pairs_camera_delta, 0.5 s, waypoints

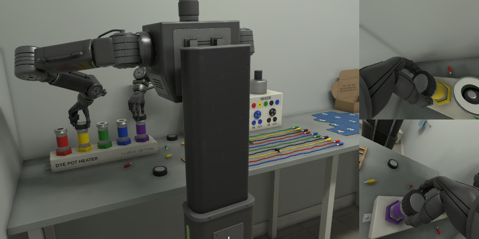R -188 -17 1397, 3 97 26, -24 26 -94, 62, tips 12 2 104, 19 77 105, 5 77 105, -8 34 55, -19 34 48. L -431 21 1303, 5 96 28, 91 7 -41, 62, tips 13 -2 105, 20 -77 105, 6 -77 106, -8 -34 55, -18 -33 50. Base. Camera 528, -4 -96 -27

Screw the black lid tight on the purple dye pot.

R: position x=+1 y=-1 z=+0 rotation rx=+0.3 ry=-2.8 rz=-1.2 grip=+1 thumb thumb_x=+0 thumb_y=+0 thumb_z=+0 index index_x=+0 index_y=+0 index_z=+0 middle middle_x=+0 middle_y=+0 middle_z=+0 ring ring_x=+0 ring_y=-1 ring_z=+1 little little_x=+1 little_y=-1 little_z=+2 | L: position x=+1 y=+0 z=-1 rotation rx=-0.5 ry=-3.5 rz=-0.5 grip=-1 thumb thumb_x=+0 thumb_y=+0 thumb_z=+0 index index_x=+0 index_y=+1 index_z=+0 middle middle_x=+0 middle_y=+1 middle_z=+0 ring ring_x=+0 ring_y=+1 ring_z=+1 little little_x=+0 little_y=+0 little_z=+0 | base forward=+0 left=+0 turn_left=+0.0
